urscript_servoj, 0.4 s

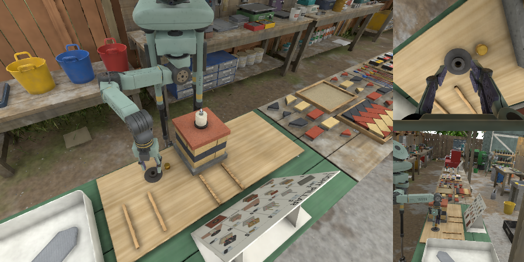R joints 66 97 -84 99 -82 95 -141, 723 -144 74, 0 0 -100, 9 100 0, 52. Torso joints 617. Base. Camera 1176 -17 715, -70 9 -70, 12 99 1
servoj([1.1500, 1.6933, -1.4620, 1.7193, -1.4348, 1.6562, -2.4647])
rq_move(145)
set_torso([0.617])
set_base([0.000, 0.000, 0.0000])

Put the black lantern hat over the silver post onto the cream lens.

servoj([1.1503, 1.6661, -1.4937, 1.7260, -1.4663, 1.6287, -2.4641])
set_base([0.000, 0.000, 0.0002])
